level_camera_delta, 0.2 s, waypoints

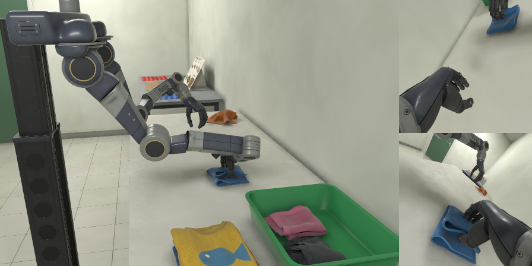R 97 535 1192, -8 93 35, -24 -36 90, 41, tips 15 19 124, 21 75 125, 4 74 125, -13 74 122, -27 76 109. L -25 475 1591, 0 100 0, -91 0 42, 29, tips 15 -25 124, 21 -69 126, 4 -69 125, -13 -70 122, -28 -72 109. Base. Camera 1377, 0 31 95, 100 1 0

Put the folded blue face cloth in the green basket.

R501497494492500498499t500500500i500499500m500500500r500501501l500501500 L500500500500500500501t500501500i500500500m500500500r500499500l500500500 B500500500
